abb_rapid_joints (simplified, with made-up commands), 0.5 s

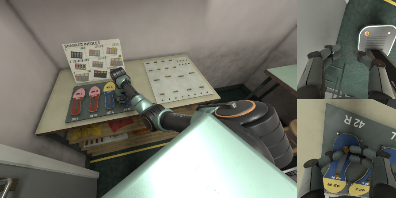R joints 37 -5 64 -4 -101 -85, 605 -196 870, 0 -1 -100, 6 100 -1, 12, tips 0 -15 130, 12 15 131, -12 14 130. L joints -38 9 128 0 -92 89, 207 291 774, -3 12 -99, -11 -99 -12, 30, tips 0 24 145, 12 -23 147, -12 -23 147. Torso joints 758. Base. Head -36 52. Camera 113 -44 1512, 50 -36 -79, -59 -81 0
T_ROB_R: MoveAbsJ [37.5,-5.0,63.8,-4.4,-101.3,-84.5], v10, fine, tool0;
T_ROB_R: g_MoveTo 12.5;
T_ROB_R: Set_thumb [0.0,-15.5,129.8];
T_ROB_R: Set_index [11.5,14.5,131.2];
T_ROB_R: Set_middle [-11.5,13.7,130.1];
T_ROB_L: MoveAbsJ [-38.2,9.0,127.9,0.0,-91.5,89.3], v10, fine, tool0;
T_ROB_L: g_MoveTo 29.9;
T_ROB_L: Set_thumb [0.0,24.2,145.4];
T_ROB_L: Set_index [11.5,-22.9,146.7];
T_ROB_L: Set_middle [-11.5,-22.9,146.7];
Set_torso [757.7];
Set_base [0.0,0.0,0.0];
Set_head [-36.1,52.0];

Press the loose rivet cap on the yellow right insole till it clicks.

T_ROB_R: MoveAbsJ [36.7,-6.9,65.9,-5.9,-102.6,-83.9], v40, fine, tool0;
T_ROB_R: g_MoveTo 12.4;
T_ROB_R: Set_thumb [0.0,-16.3,129.8];
T_ROB_R: Set_index [11.5,14.7,131.1];
T_ROB_R: Set_middle [-11.5,13.9,130.1];
T_ROB_L: MoveAbsJ [-38.2,8.8,127.9,-0.1,-91.6,89.2], v10, fine, tool0;
T_ROB_L: g_MoveTo 30.0;
T_ROB_L: Set_thumb [0.0,23.7,144.9];
T_ROB_L: Set_index [11.5,-23.3,146.2];
T_ROB_L: Set_middle [-11.5,-23.3,146.2];
